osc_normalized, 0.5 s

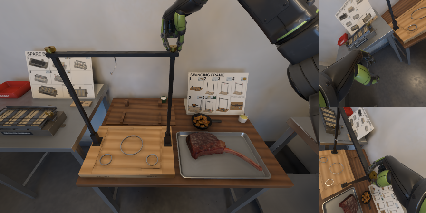R 553 -42 1302, 1 -1 -100, 77 63 0, 0, tips 2 35 124, 28 54 123, 7 44 70, -10 42 61, -21 41 56. L 180 579 1024, -1 -1 -100, -100 -9 2, 42, tips 15 -18 124, 24 -75 125, 7 -76 125, -10 -40 66, -22 -39 60. Base. Head 0 41. Camera 105 2 1436, 76 0 -65, 0 -100 0

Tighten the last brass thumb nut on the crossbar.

[0.000, 0.003, 0.000, 0.000, 0.000, 0.000, 1.00, 0.045, -0.020, -0.008, -0.046, 0.022, -0.001, 0.000, 0.000, 0.000, 0.000, 0.000, 0.000, 0.000, 0.000, 0.000, 0.000, 0.003, -0.001, 0.000, 0.000, 0.000, 0.11, 0.000, 0.000, 0.000, 0.000, 0.000, 0.000, 0.000, 0.000, 0.000, 0.000, 0.000, 0.000, 0.000, 0.000, 0.000, 0.000, 0.000, 0.000, 0.000, 0.000]
